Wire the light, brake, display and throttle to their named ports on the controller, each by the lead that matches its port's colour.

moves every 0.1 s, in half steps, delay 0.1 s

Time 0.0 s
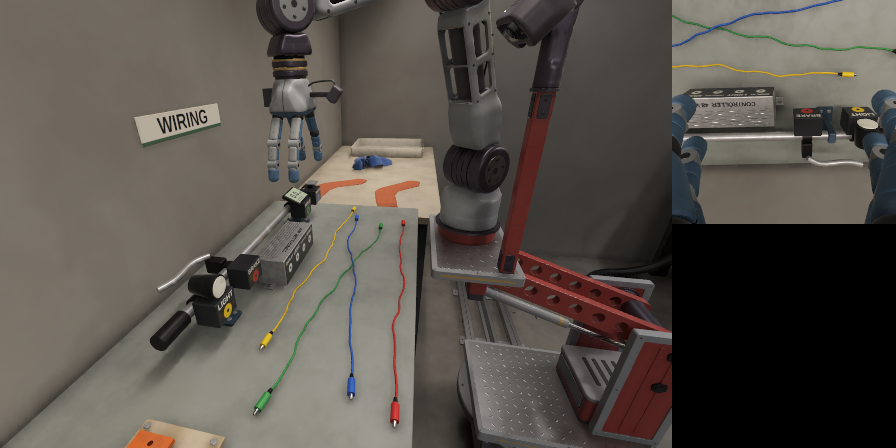C524 R480534406499600500477500403126t518426647i518574647m482574647r482426647e562456452

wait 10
B500503500
B500512500
B500525500
B500539501
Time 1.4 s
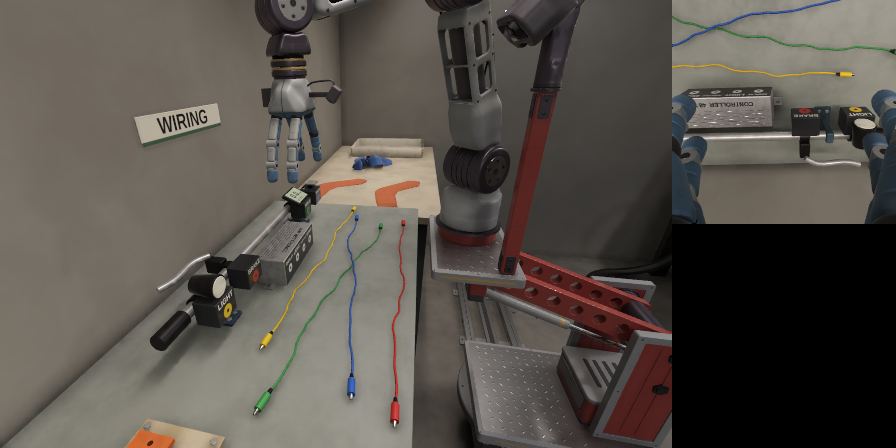C524 R479534404499600500477500403126t518426647i518574647m482574647r482426647e562455450

B500550501
B500559501
B500565501
B500569501
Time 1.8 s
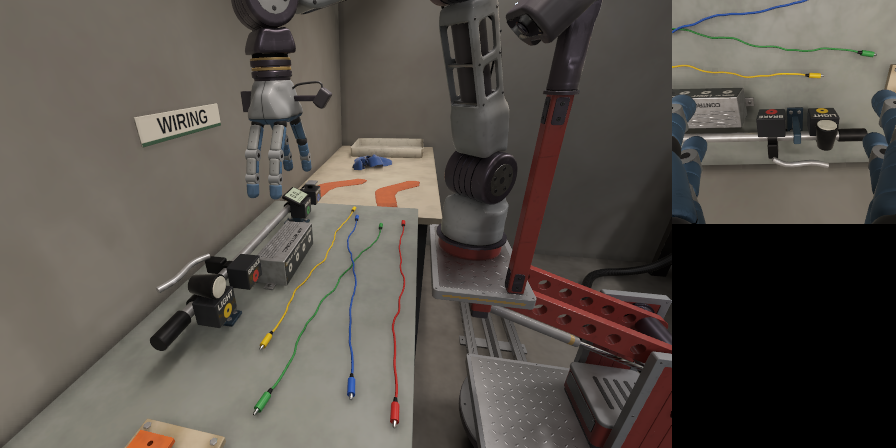C524 R475534384499600500477500403126t518426647i518574647m482574647r482426647e558455432

B500570501
B500569501
B500565501
B500559501
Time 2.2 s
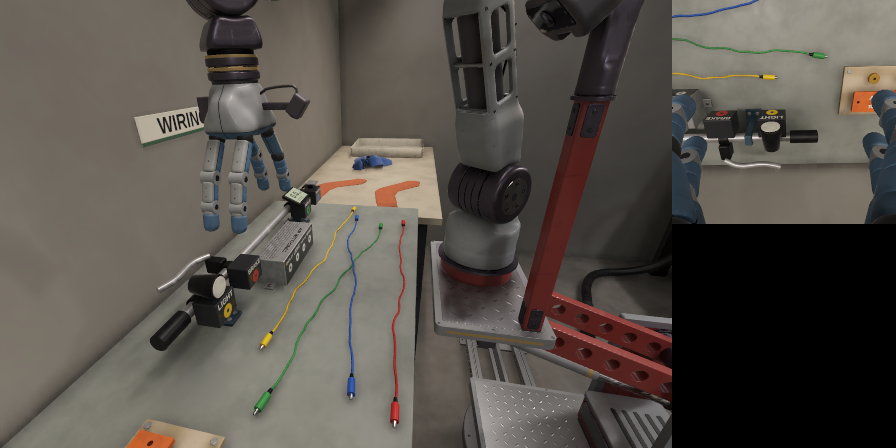C524 R468534356499600500477500403126t518426647i518574647m482574647r482426647e551456405

B501550501
B501540501
B500528501
B499515500
